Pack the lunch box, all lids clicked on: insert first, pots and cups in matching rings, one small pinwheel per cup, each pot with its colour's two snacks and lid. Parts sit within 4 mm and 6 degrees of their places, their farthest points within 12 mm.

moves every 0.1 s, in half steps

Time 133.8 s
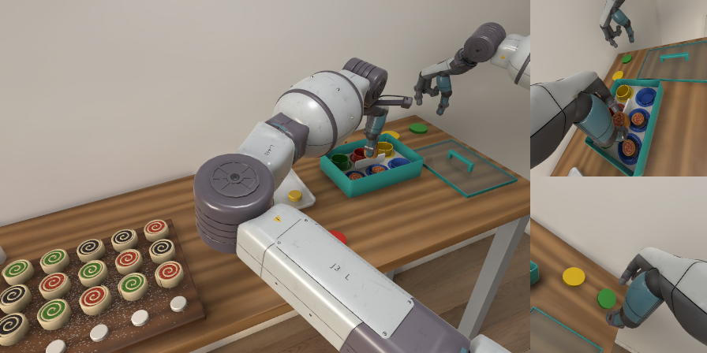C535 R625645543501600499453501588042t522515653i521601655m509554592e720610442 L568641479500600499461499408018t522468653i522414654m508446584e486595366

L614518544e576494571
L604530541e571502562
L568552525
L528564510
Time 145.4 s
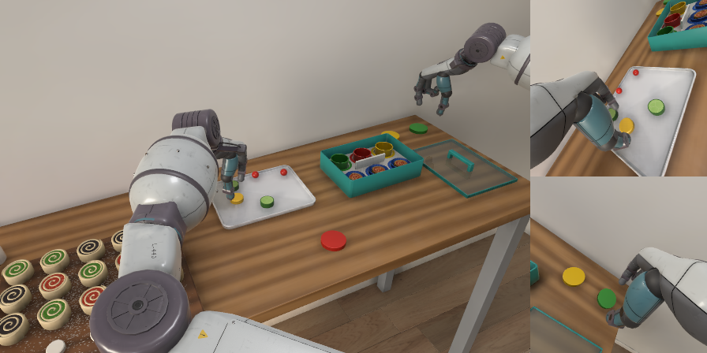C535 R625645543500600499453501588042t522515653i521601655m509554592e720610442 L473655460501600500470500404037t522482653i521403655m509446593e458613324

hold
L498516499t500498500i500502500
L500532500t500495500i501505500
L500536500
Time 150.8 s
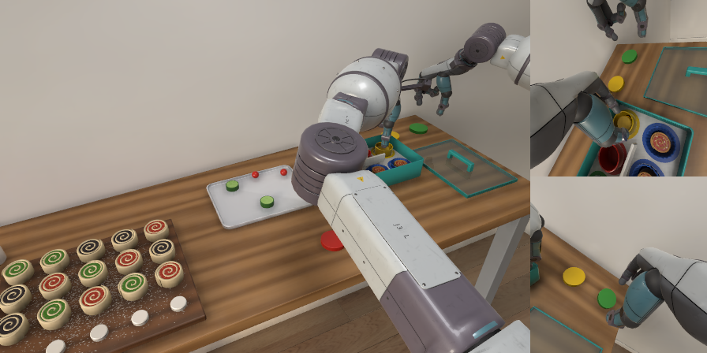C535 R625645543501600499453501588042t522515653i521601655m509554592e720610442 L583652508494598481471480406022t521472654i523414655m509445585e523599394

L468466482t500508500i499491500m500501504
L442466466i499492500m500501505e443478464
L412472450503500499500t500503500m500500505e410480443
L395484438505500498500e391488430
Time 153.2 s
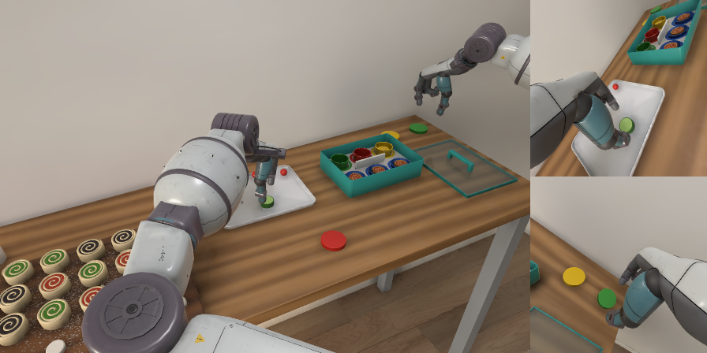C535 R625645543500600499453501588042t522515653i521601655m509554592e720610442 L494657456500600500470500404034t521480654i521405655m509446593e457611322

L500550500
L500528500t500495500i501507500
Lt500495500i501507500
Lt500496500i501507500
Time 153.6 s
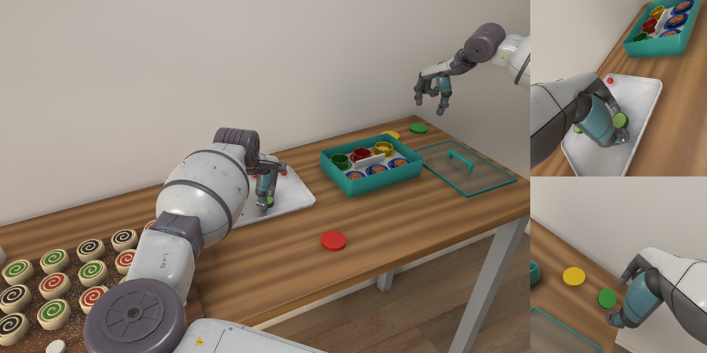C535 R625645543501600499453501588042t522515653i521601655m509554592e720610442 L494664456500600500470500404025t521474654i522412655m509446593e457613321

L500502500t500495500i501507500
Lt500499499i500503499
Lt500495499i500505499m500500498
Lm500500496
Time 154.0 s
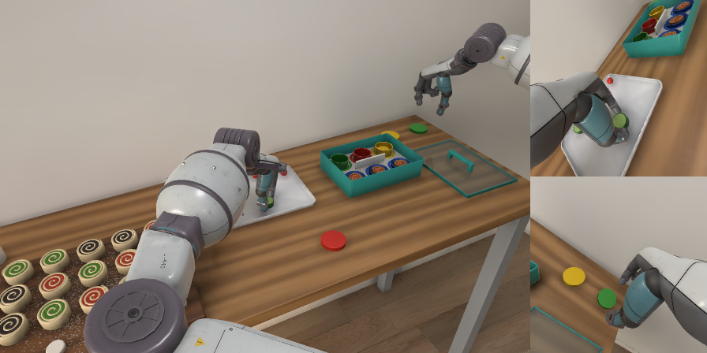C535 R625645543500600499453501588042t522515653i521601655m509554592e720610442 L494664456500600500470500404020t522472653i523417655m509446592e457613321

Li500505499
Li501505499m500500496
Lm500500496
L500498500
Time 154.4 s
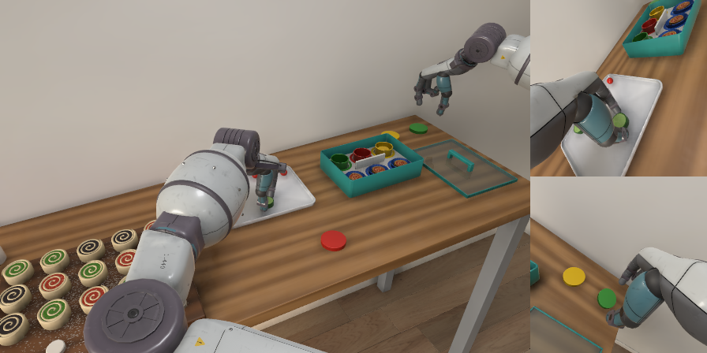C535 R625645543500600499453501588042t522515653i521601655m509554592e720610442 L494664456500600500470500404019t521471653i523418655m509446587e457613321

L500492500
L500474500
L503454503
L517428513498500499500e509468521
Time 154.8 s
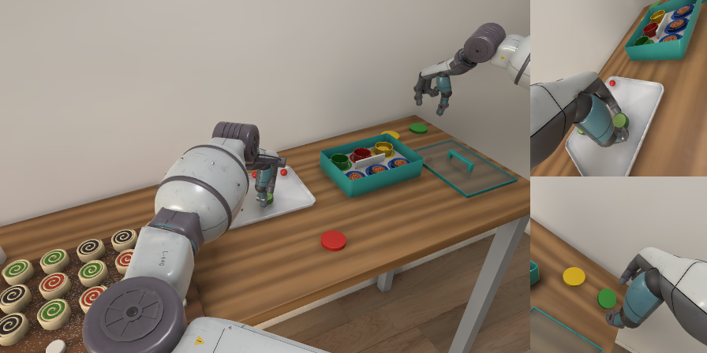C535 R625645543501600499453501588042t522515653i521601655m509554592e720610442 L494661456500600500470500404019t521471653i523418655m509446586e457612322

L537414526496500500500e519454541
L569426549492500504500m500500499e534450576
L596456569490500505500e550454602
L610482579488500504500e562460615
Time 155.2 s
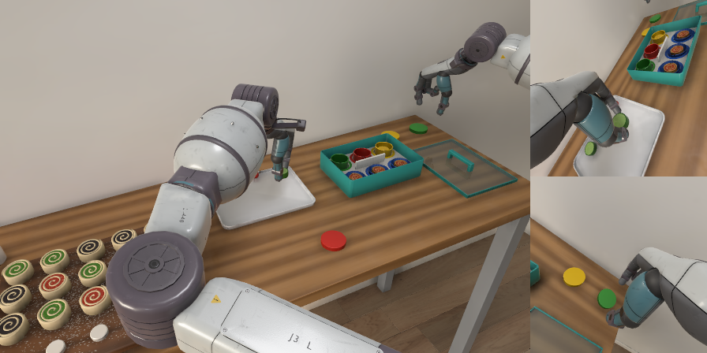C535 R625645542501600500453501588042t522515653i521601655m509554592e720610442 L507645465499600495470495405019t521471653i523418655m509446585e464602336

L613496582488500504500e569470613
L613500580488500504500e578480614
L611498579490500505500e585482610
L609508574490500505500e590488603
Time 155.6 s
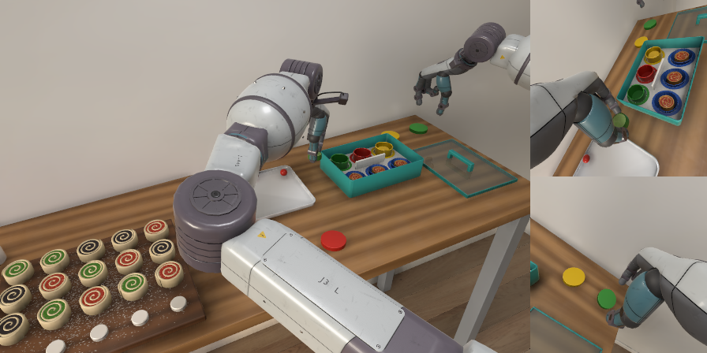C535 R625645543501600499453501588042t522515653i521601655m509554592e720610442 L530644481496599485471485406019t521471653i523418655m509446585e480597361

L600512571492500504500e590488593
L574520553495500502500e568498565
L546524532
L519514513
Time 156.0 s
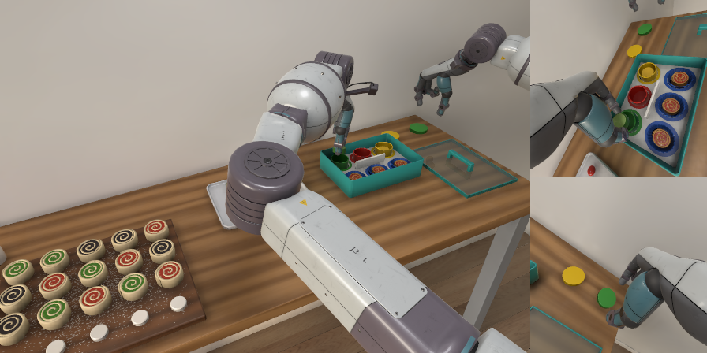C535 R626646543500600499453501588042t522515653i521601655m509554592e720610442 L547648493494598480471479407019t521471653i523418655m509446585e495597376

L503504503502500501500
hold
hold
hold
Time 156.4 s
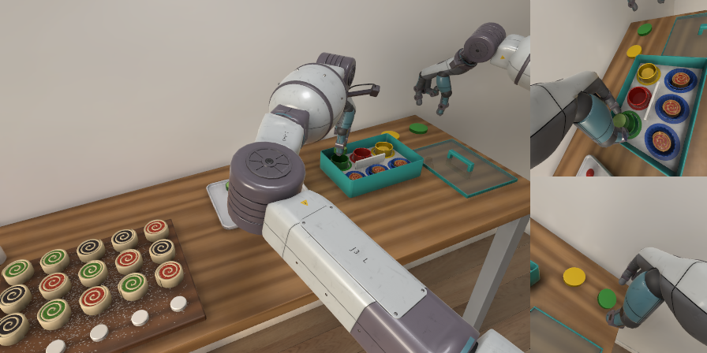C535 R625645543501600499453501588042t522515653i521601655m509554592e720610442 L548648493494598481471480406019t521471653i523418655m509446585e496597376

hold
L499506497
L499514497
L498518499
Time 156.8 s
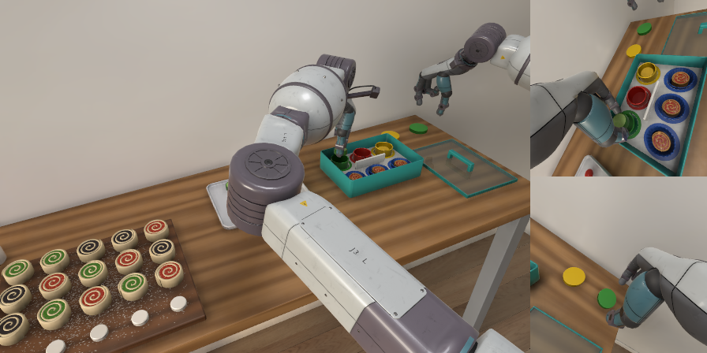C535 R625645543500600499453501588042t522515653i521601655m509554592e720610442 L548650493494598481471480406019t521471653i523418655m509446585e495598376

L499514502t501495499
L500508500
hold
hold
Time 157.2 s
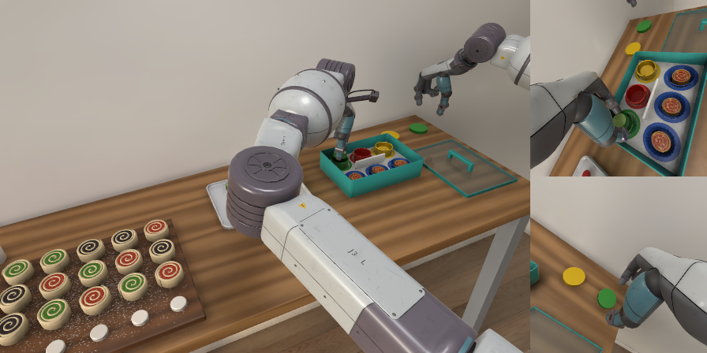C535 R625645543501600499453501588042t522515653i521601655m509554592e720610442 L547652493494598481471480406019t522471653i523418655m509446585e495599376

hold
R477500498500506500500t500496500i500504500 Lt500498500i500502500
R449502494500514500500t500495500i500505500 L502502501t499500500i500501500
R415504488500528500500 L500504500t500501500i500499500
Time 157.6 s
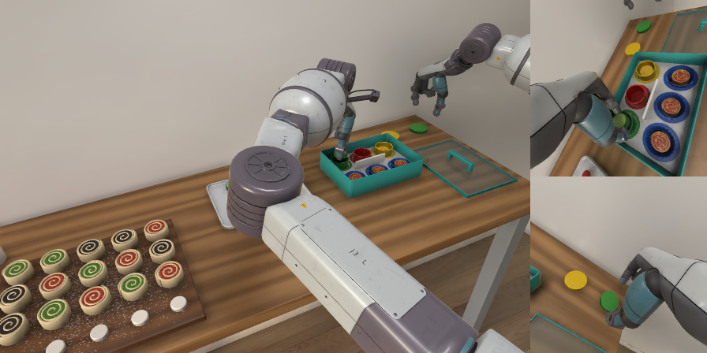C535 R622645542500600499456501590044t522514653i521603655m509554592e717610443 L548652493494598481471480406019t522471653i523417655m509446585e495599376

R395512485500540500500 L497506501t500501500
R392530482500546500500e416486531 Li500499500
R406548484501544498500 Lt501501500i500499500
R441552491503532499500 L498488499t500505500i499495500
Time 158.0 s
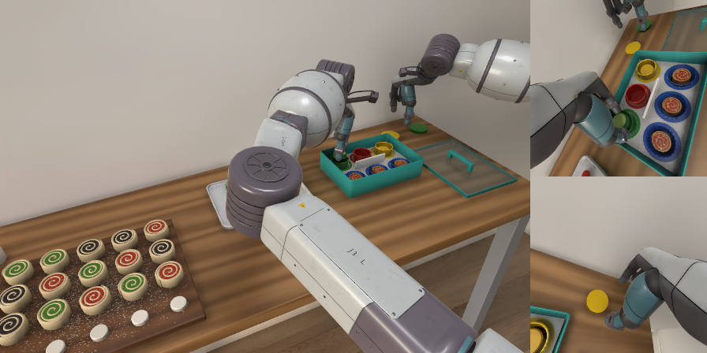C535 R602650539500600499484501599049t522511653i521605655m509554592e700608450 L547652493494598481471480406021t521472653i523416655m509446585e495599376

R474548497502518501500 L491476497t500508500i499490499m500500503
R494528498500508500500 L465462491501502498500t500506500m500500506
L433460484503506499500t500502500i499495500m500500507
L394472474506510496500t500499500e446506450
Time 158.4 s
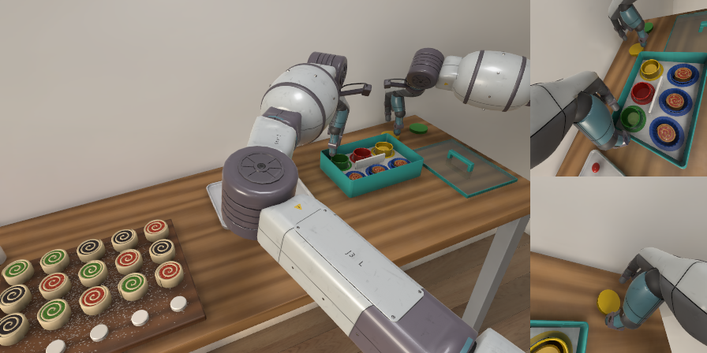C535 R597658538500600499496501600049t522511653i521605655m509554592e697610451 L540646491494598482469481407033t522479653i522406655m509446590e492598373

L375486469508514495500e437516441
L365496467508518495500m500500501e436528436
L367502468508518495500e443536445
R501500503e501496498 L369500469508518495500e450534445
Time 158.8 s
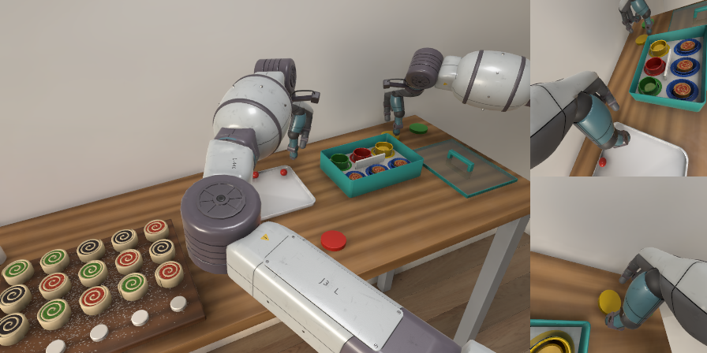C535 R596657538500600500496500600049t522511653i521605655m509554592e696610451 L513644485496599489457489410032t522478653i521406655m509446592e478603360

L369500467508518496500e460530453
L367500468508518496500e468526459
L369510469508516495500e474532467
L376526472508516495500e478534473
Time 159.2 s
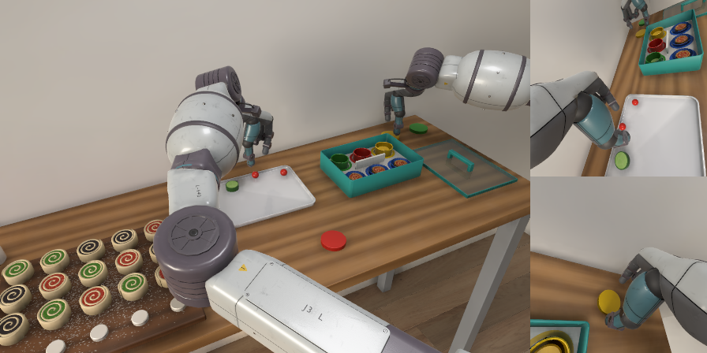C535 R596657538500600500496500600049t522511653i521605655m509554592e696609451 L485644478499600496446496416032t522478653i521406655m509446592e471610351

L394544474508514496500e482534479
L432552483503510499500
L467544492
L492528499
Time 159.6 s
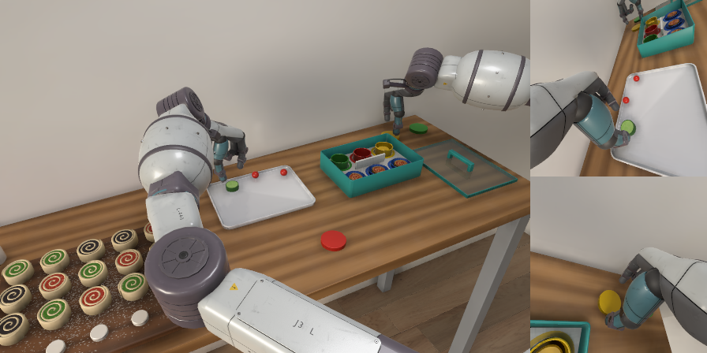C535 R596657538500600500496500600049t522511653i521605655m509554592e696609451 L469654475501600500439501421032t522478653i521406655m509446592e468616348

L500510500
L502500501502500501500
hold
hold
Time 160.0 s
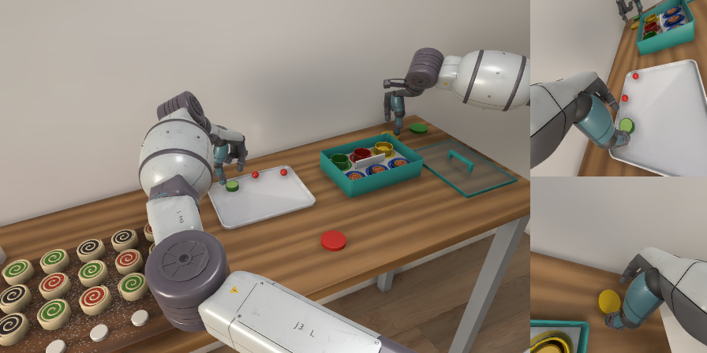C535 R596657538500600499496501600049t522511653i521605655m509554592e696609451 L469655475501600500439501420032t522478653i521406655m509446592e468617347

R500520500t500503500 L500516500t500498500i501504500
R502538501t500504500i500497500 L498532499i501504499
R502542501t500504500 L498536499t500495499i501506499m500500498
R499530502i500497500 L500528500t500498500i500501500m500500501
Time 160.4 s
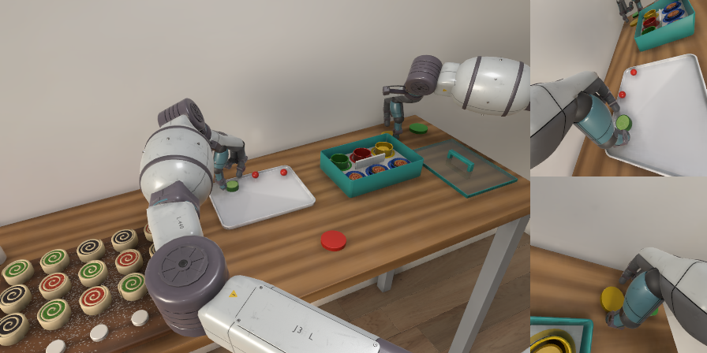C535 R596663538501600499496501600044t521514653i521603655m509554592e697612451 L469660475501600500440501420027t522476653i522410654m509446592e468620347

R500520500i500500499 L503524499t500497500i500503500m499500500
R500514500t500504500i500497500m500500498 L501518498t499500500i499498500m500500501
R500508500t500501500i500498500m500500501 L500510500
R500504500t500503500i500496500m500500499
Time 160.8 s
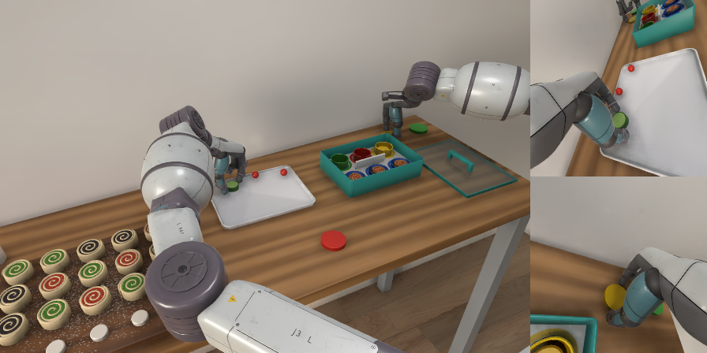C535 R596667538501600499496501600040t522517653i521601655m509554592e697613451 L469664474501600500440501420026t521474653i522410654m509446592e467622346

Rt500499500i500500499m500500501
Ri500501500
Rt500498500
R500502500
R500504500
hold
Ri500499500
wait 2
Rt500504500i500497500 Lt500497500i500503500
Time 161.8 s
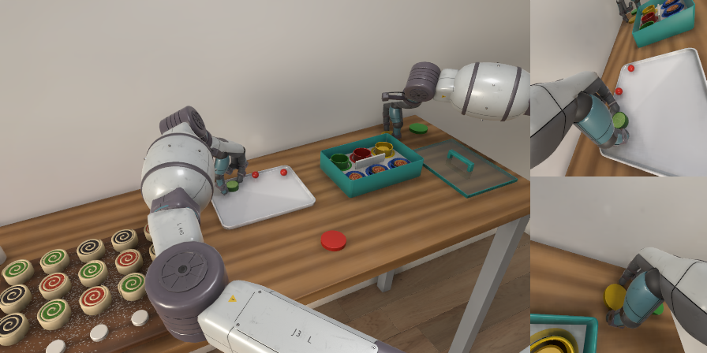C535 R596667538500600500496500600042t522515653i521601655m509554592e697613451 L469664474501600500439501420026t521474653i522409654m509446592e467622346

Rt500505500i500495500 Lt500495500i500504500
R500502500
Rt500502500i501497500 Lt500496500i500504500
Rt500504500i501496500m500500497 Lt500497500i500504500
Rm500499496 Lt500497500i500504500
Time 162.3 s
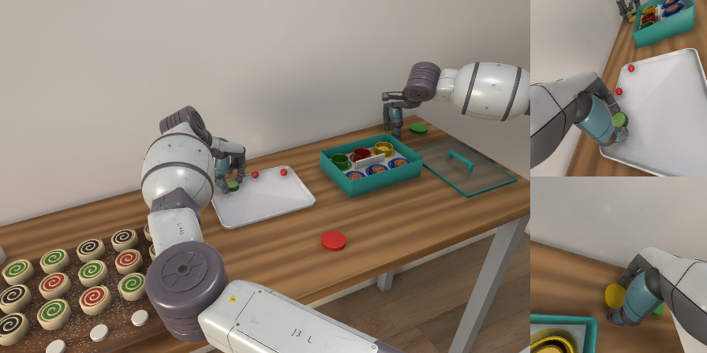C535 R596667538500600500496500600036t522520653i521598655m509554592e697613451 L469664474501600500439501420019t521469653i522413655m509446592e467622346

Ri500496500 Lt500499500i500502500
Rt500504500i500496500m500500496 Lt500498499i500503499m500500497
Ri500495500 Lt501495499i501505499m500501496
Rm500501497
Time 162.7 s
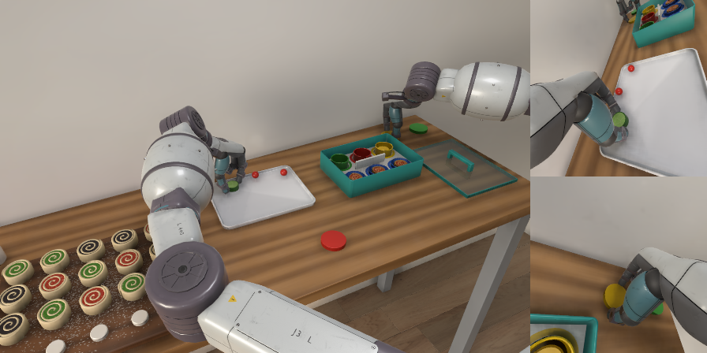C535 R596667538500600500496500600034t521521653i521597655m509554587e697613451 L469664474501600501439501420018t521469653i522414655m509446590e467622346

Rm500501498 Lm500500496
Ri501496499 Lt500496500
Rt501502500i501497500m500500501 L500502500m500499497
Rm500500502 Lm500499498
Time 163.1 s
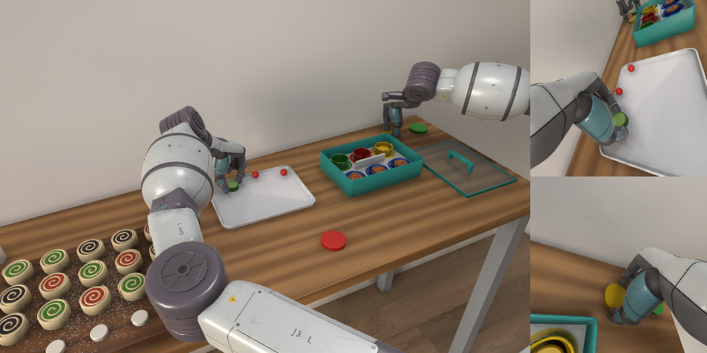C535 R596667538500600500496500600034t521521654i521596655m509555585e697613451 L469664474501600501439501420018t522468653i523414655m509446586e467622346

Rt500501500i500498500m500500503
Rm500500503
hold
Ri500499500m500500502
Ri500498500
hold
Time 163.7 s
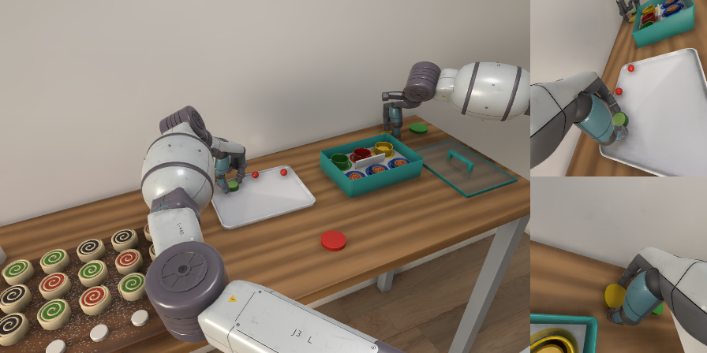C535 R596667538500600500496500600035t522520654i521597655m509554590e697613451 L469664474501600500439501420018t521468653i523414655m509445585e467622346

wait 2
R500502500
R500498500
R500482500
R499462502
R498444499
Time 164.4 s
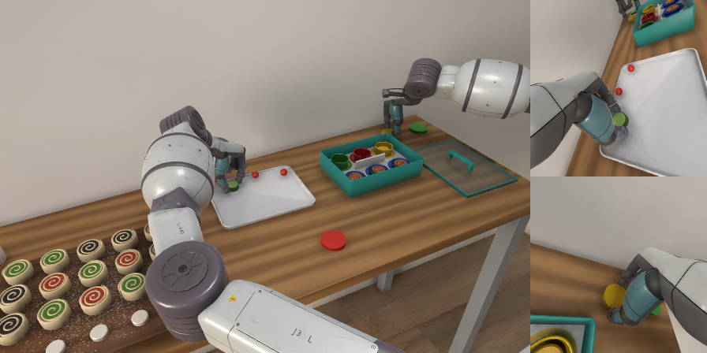C535 R596664538500600499496501600035t521520654i521597655m509554590e697612451 L469664474501600500439501420018t521468653i523414655m509445585e467622346

R497434497500502500500
R494432487500508500500i500499500m500500501
R490436475500516500500
R481448459500520500500
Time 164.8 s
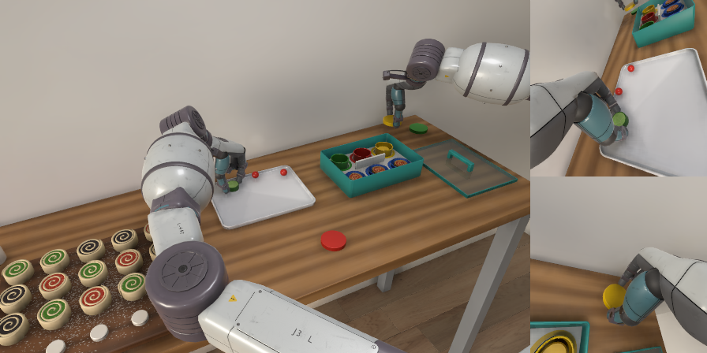C535 R595649535500600500502500600035t521520654i521597655m509554590e695607451 L469664474501600500439501420018t521468653i523414655m509445585e467622346

R474462448500522500500e480468501 Le500504500
R471478440499522497500m500500501 Le499496502
R470488436499524497500
R470498436498524499500
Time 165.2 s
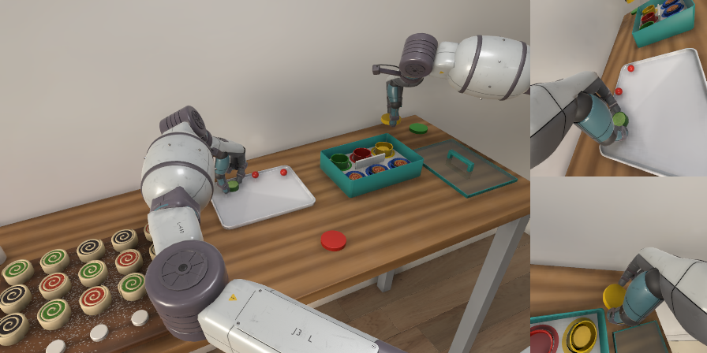C535 R590643523500600500518500598035t521520654i521597655m509554591e691601451 L469664474501600500439501420018t521468653i523414655m509445585e467621346

R470506436498524499500
R470514436498522499500
R471522440498520499500
R478534456499516497500
